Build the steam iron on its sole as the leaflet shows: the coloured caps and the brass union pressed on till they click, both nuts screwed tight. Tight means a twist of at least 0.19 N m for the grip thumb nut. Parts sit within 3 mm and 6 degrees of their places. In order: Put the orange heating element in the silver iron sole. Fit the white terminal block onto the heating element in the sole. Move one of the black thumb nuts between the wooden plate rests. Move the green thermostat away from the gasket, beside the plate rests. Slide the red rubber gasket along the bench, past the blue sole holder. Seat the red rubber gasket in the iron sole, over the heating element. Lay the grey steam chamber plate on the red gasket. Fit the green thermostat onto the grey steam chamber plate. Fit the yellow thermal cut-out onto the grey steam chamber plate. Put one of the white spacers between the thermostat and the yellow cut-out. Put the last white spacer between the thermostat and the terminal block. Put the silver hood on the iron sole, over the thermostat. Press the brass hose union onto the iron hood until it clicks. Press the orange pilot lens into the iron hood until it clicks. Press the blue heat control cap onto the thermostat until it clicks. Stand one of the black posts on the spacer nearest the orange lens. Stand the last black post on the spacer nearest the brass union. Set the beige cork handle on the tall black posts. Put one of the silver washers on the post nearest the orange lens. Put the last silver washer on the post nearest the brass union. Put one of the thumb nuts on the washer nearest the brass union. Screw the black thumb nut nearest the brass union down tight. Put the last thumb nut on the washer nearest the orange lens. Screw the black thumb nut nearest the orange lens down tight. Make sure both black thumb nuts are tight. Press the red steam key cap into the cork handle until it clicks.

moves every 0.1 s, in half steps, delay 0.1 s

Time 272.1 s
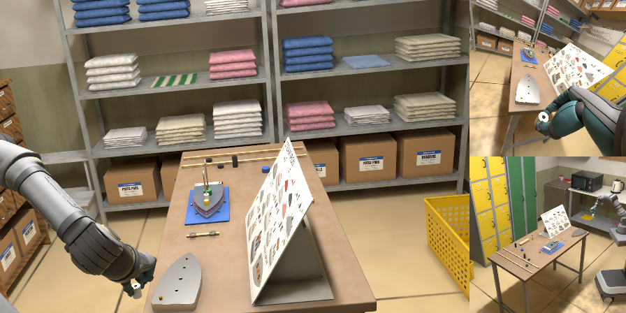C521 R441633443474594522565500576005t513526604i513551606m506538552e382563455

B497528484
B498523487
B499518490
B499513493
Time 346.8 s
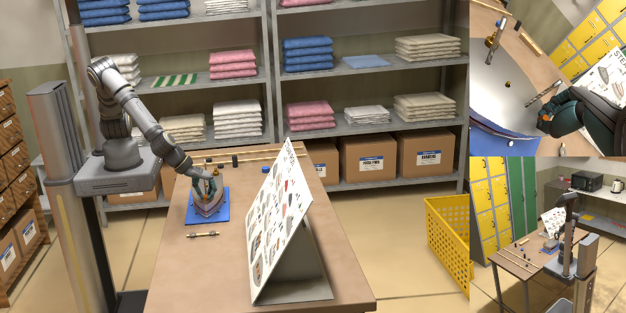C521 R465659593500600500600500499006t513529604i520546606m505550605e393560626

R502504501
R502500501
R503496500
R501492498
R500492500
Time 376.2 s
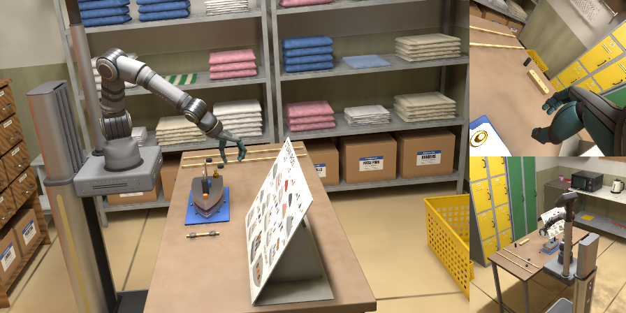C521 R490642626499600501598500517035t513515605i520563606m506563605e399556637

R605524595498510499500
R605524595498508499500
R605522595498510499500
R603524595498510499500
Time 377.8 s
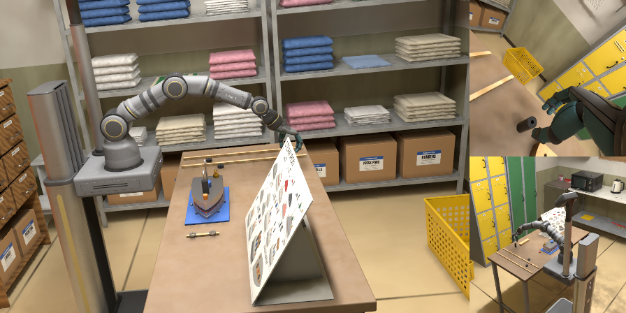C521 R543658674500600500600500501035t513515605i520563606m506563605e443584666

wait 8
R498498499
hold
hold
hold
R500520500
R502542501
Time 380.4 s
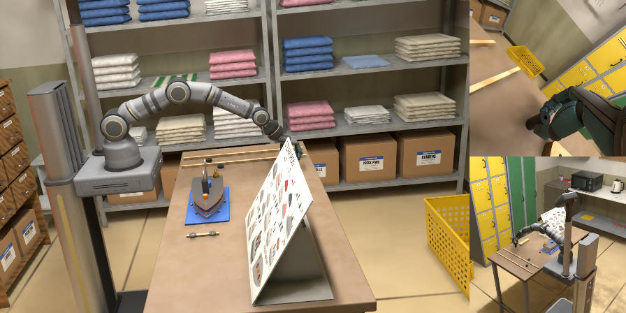C521 R543668675500600500600500501020t513522605i520553606m505556605e445589667

Rm500495500
Rm500495500
Rt500501500m500494500
Rm500499500
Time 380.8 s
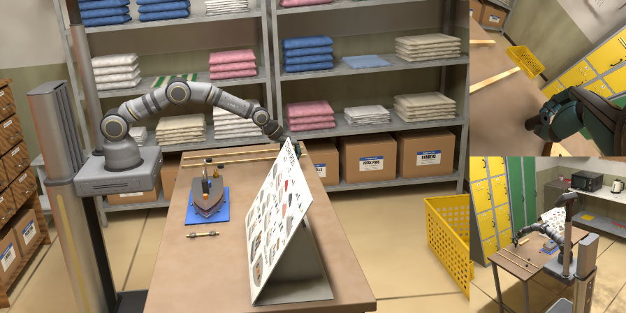C521 R543668675500600500600500501017t512521604i520551606m505551606e445589667

Rt501507499i500497499m500499498
Rt501511498i499495499m500498498
Rt501509498i499496499
Ri499495499m500496499
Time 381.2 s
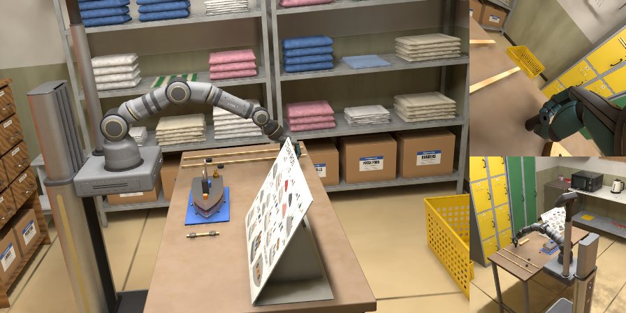C521 R543668675500600500600500501015t513523604i520551605m506550605e445589667

hold
Rt500508498i499494498
hold
hold
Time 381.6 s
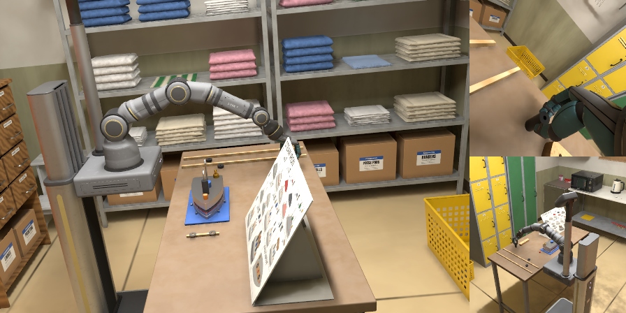C521 R543668675500600500600500501014t513523604i520551606m506549605e445589667

R495470496t501509497
R487442491500498500500m499496498
R458424472500492500500t501510497
R425424452500486500500t501510498
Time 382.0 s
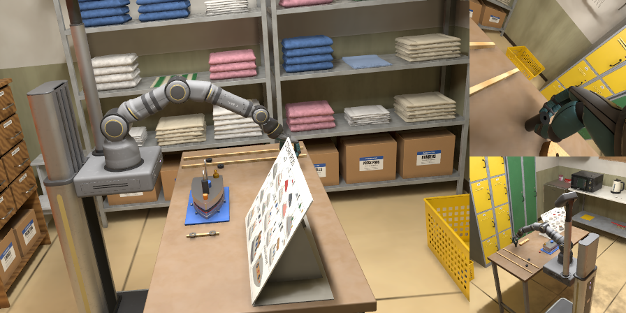C521 R542664674500600500600500501014t512523604i520550605m506549605e444587666

R400430436500482500500i499494498
R387434430500478500500t501511498
R381436427500478503500
R379438426500476503500
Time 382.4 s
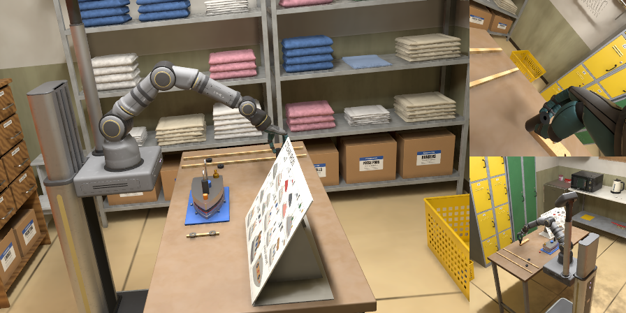C521 R529653666501600500600499510014t512523604i520550605m505549605e433571657

R379438426500476503500
R379438426499476502500
R380438424499476502500
R380438424502476501500
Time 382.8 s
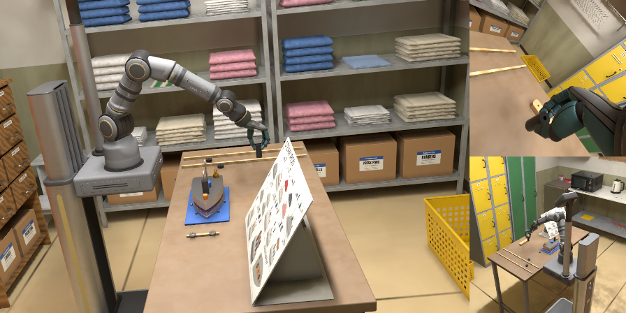C521 R510643654501600500598499522014t512523604i520550605m505549605e416559646

R380440424502476501500
R382440426502476501500
R381440427502476501500
R382440429502476501500
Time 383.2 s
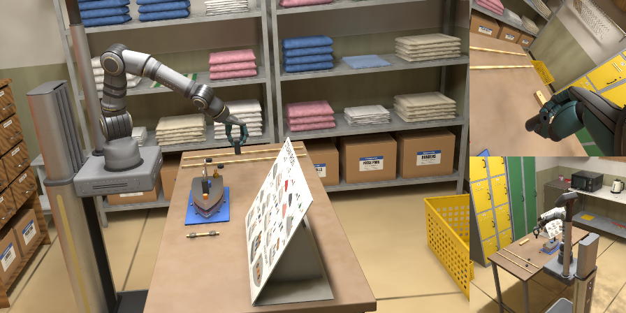C521 R491633642501600500594499534014t512523604i520550605m505549605e399552645

R387440430502478501500
R394446433502478501500
R416466447502484501500
R442490464502488501500
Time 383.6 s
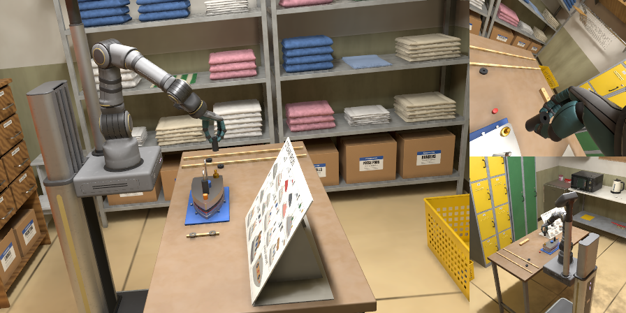C521 R473624630500600500589500545014t512523604i520550605m505549605e391549657

R470502480
hold
R495502496
R498500499
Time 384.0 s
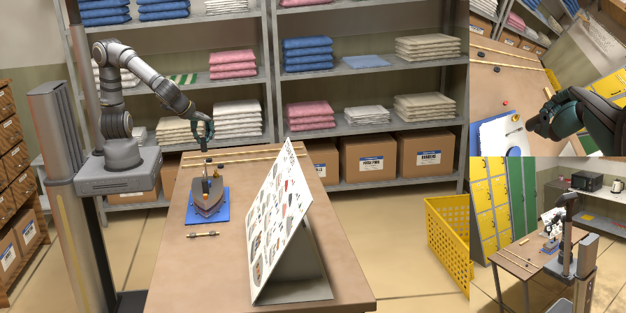C521 R466623626500600500587500550014t512523604i520550605m505549605e391549659

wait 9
R503500500
Ri499493498m500497499
hold
hold
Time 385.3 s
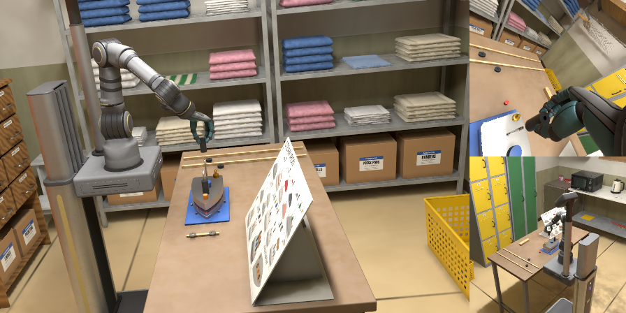C521 R465623626500600500587500550014t512523604i520550605m505549605e391549659

R502518501
R500534503
R500540503
R500536500
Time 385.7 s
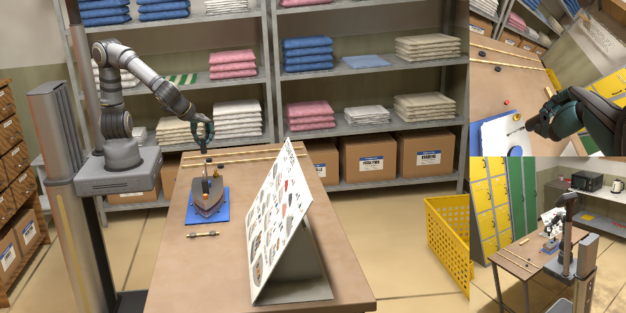C521 R465624626500600501587500550014t512523604i520550606m505549605e391549658

R500530500
R501524498
R500516500
hold
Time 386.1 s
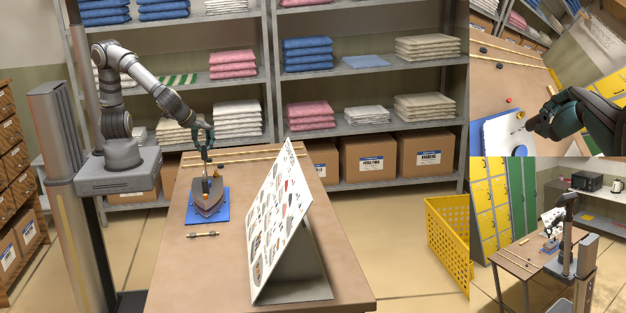C521 R465630626500600501587500550014t512523604i520550606m505549605e391549655

hold
hold
hold
R503522500
R503546500
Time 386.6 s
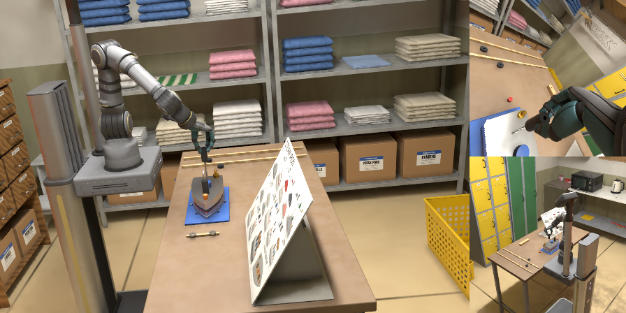C521 R465632626500600501587500550014t512523604i520550606m505549605e391549654

R501568498
R500578500
R500576500e500520435
R502570501e501520438
